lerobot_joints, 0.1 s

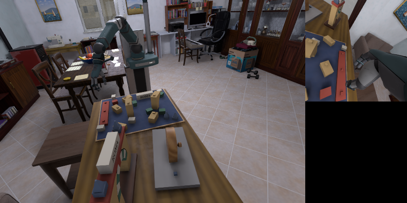R joints 37 37 78 31 6, 608 -391 192, -1 9 -100, 74 -67 -7, 56, tips 15 11 124, 21 82 125, 4 83 125. Torso joints 636. Base. Camera 1561 -333 589, -81 24 -53, 33 94 -9
{"j1.pos": 37.0, "j2.pos": 37.4, "j3.pos": 78.3, "j4.pos": 30.9, "j5.pos": 6.4, "grip.pos": 58, "thumb_x.pos": 15.1, "thumb_y.pos": 11.3, "thumb_z.pos": 124.1, "index_x.pos": 21.1, "index_y.pos": 82.2, "index_z.pos": 125.3, "middle_x.pos": 4.2, "middle_y.pos": 82.7, "middle_z.pos": 125.2, "t1.pos": 635.6, "forward.pos": 0.0, "left.pos": 0.0, "turn_left.pos": 0.0}

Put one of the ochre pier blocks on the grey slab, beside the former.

{"j1.pos": 36.9, "j2.pos": 37.5, "j3.pos": 78.2, "j4.pos": 31.0, "j5.pos": 6.4, "grip.pos": 59, "thumb_x.pos": 15.2, "thumb_y.pos": 11.0, "thumb_z.pos": 124.1, "index_x.pos": 21.0, "index_y.pos": 82.3, "index_z.pos": 125.2, "middle_x.pos": 4.2, "middle_y.pos": 82.7, "middle_z.pos": 125.5, "t1.pos": 635.6, "forward.pos": 49.9, "left.pos": 1.1, "turn_left.pos": 3.0}
